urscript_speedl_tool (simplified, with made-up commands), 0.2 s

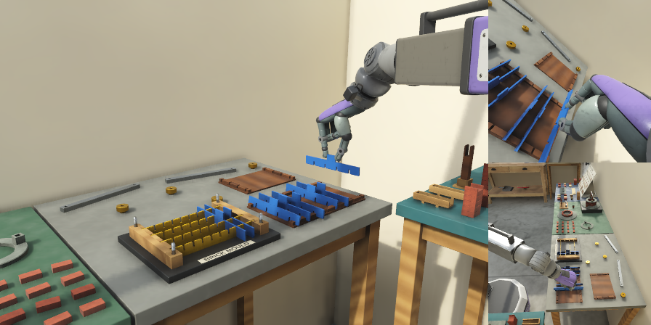R 193 240 912, 0 100 0, -63 0 77, 4, tips 15 29 122, 16 63 122, 7 33 70, -8 28 65, -17 31 56. Base. Camera 337, 0 27 96, 100 1 0

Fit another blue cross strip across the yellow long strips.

speedl(in_tool([0.005, 0.000, -0.001, 0.00, 0.00, 0.00]), a=5)
rq_move(255)
set_thumb([0.000, 0.000, 0.000])
set_index([0.003, -0.006, 0.000])
set_middle([0.000, 0.000, 0.000])
set_ring([0.000, 0.000, 0.000])
set_little([0.000, 0.000, 0.000])
set_base([0.000, 0.000, 0.00])
